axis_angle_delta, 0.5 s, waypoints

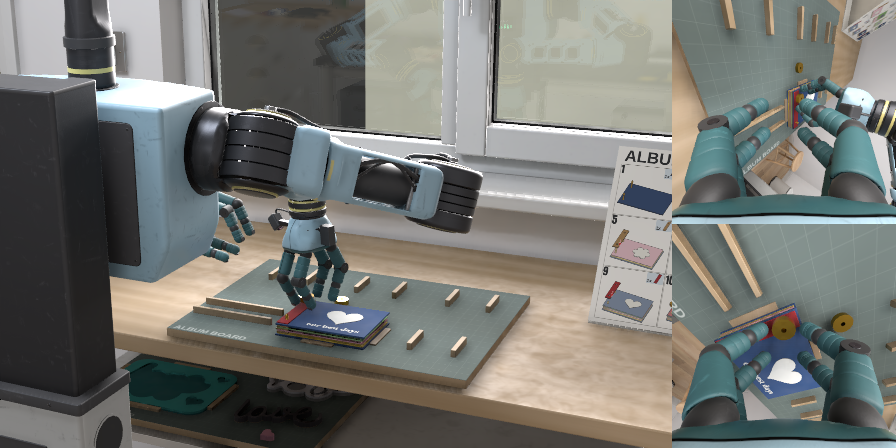R 391 -151 858, -2 -7 -100, 93 -36 0, 32, tips 18 -24 131, 19 24 131, -19 23 131, -19 -23 131. L 427 13 916, 3 -78 -62, -3 -62 78, 31, tips 19 23 131, 19 -24 131, -19 -24 131, -19 24 131. Base. Camera -1130 -885 1513, 87 40 -30, 41 -91 -1

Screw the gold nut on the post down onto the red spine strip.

right position: 2.0 0.5 0.0; rotation: -0.01 0.00 1.00 72.1; gripper: 3.2; thumb: 0.0 0.0 0.0; index: 0.0 0.0 0.0; middle: 0.0 0.0 0.0; ring: 0.0 0.0 0.0
left position: 0.0 0.0 0.0; gripper: 3.1; thumb: 0.0 0.1 0.0; index: 0.0 0.0 0.0; middle: 0.0 -0.1 0.0; ring: 0.0 0.0 0.0
base: 0.0 0.0 0.0
